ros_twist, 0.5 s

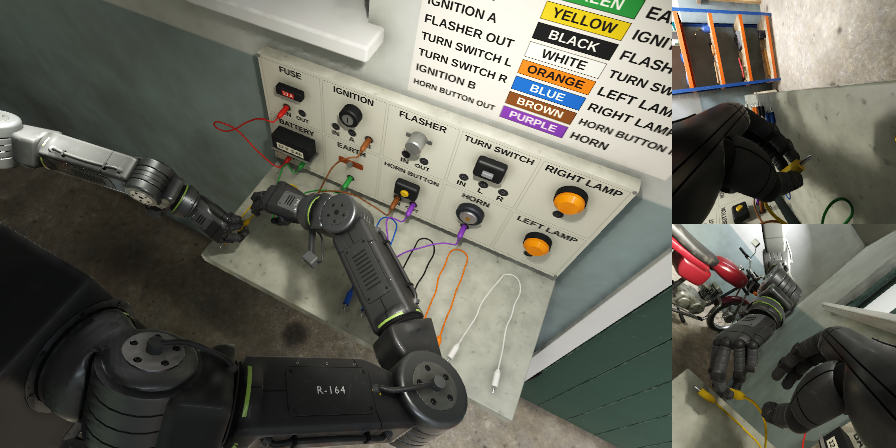R 428 -75 172, 9 50 -86, -6 87 49, 21, tips 13 22 104, 20 56 105, 5 56 105, -8 34 55, -18 33 50. L 415 0 88, 65 -29 -70, 50 86 11, 7, tips 12 -29 105, 20 -48 105, 5 -49 105, -8 -34 48, -18 -34 43. Base. Camera 85 -420 868, 47 27 -84, 48 -88 -1

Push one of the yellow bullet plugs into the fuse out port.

right_twist: {linear: {x: -0.001, y: 0.040, z: -0.010}, angular: {x: 0.00, y: -0.01, z: 0.03}}
right_gripper: {position: 0.022}
right_thumb: {thumb_x: 0.000, thumb_y: 0.000, thumb_z: 0.000}
right_index: {index_x: 0.000, index_y: 0.000, index_z: 0.000}
right_middle: {middle_x: 0.000, middle_y: 0.000, middle_z: 0.000}
right_ring: {ring_x: 0.000, ring_y: 0.000, ring_z: 0.000}
right_little: {little_x: 0.000, little_y: 0.000, little_z: 0.000}
left_twist: {linear: {x: 0.012, y: -0.026, z: 0.036}, angular: {x: -0.09, y: -0.59, z: -0.39}}
left_gripper: {position: 0.000}
left_thumb: {thumb_x: 0.000, thumb_y: 0.000, thumb_z: 0.000}
left_index: {index_x: 0.000, index_y: 0.000, index_z: 0.000}
left_middle: {middle_x: 0.000, middle_y: 0.000, middle_z: 0.000}
left_ring: {ring_x: -0.002, ring_y: -0.002, ring_z: -0.002}
left_little: {little_x: 0.000, little_y: -0.002, little_z: 0.000}
cmd_vel: {linear: {x: 0.000, y: 0.000}, angular: {z: 0.000}}
